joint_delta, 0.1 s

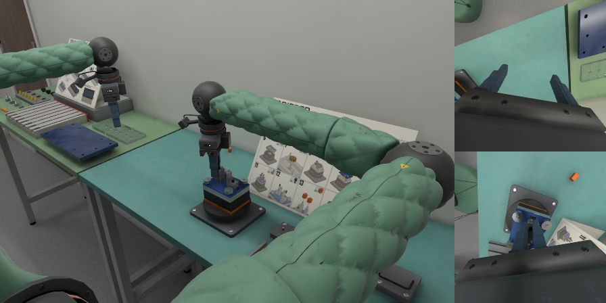R joints 86 22 -85 100 -93 94 -29, 740 72 981, 0 -1 -100, 96 28 0, 12. L joints 104 63 -98 98 96 -92 -10, 784 459 1064, 0 0 -100, 71 71 0, 88. Torso joints 643. Camera 6 -388 1487, 77 44 -46, 47 -88 -5

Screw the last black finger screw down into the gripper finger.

R501499500499501501480490
